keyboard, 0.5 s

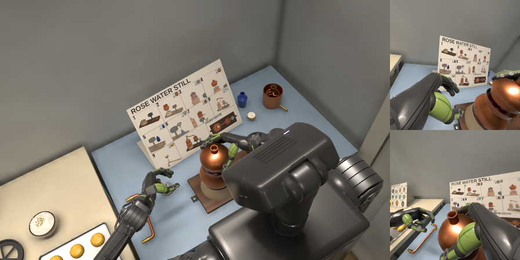R -30 1049 643, -71 60 -38, -55 -13 82, 96, tips 15 -9 124, 21 99 126, 3 104 126, -14 100 122, -28 100 105. L -174 1098 592, 70 58 41, 50 1 -87, 32, tips 15 -23 124, 23 -70 125, 6 -70 125, -10 -40 66, -21 -39 59. Base. Camera 1274, -7 81 59, 100 9 0

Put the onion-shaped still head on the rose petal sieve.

R> d1 f1 s1 x15 thumb -1 -2 0 index -1 1 0 ring 2 -2 0
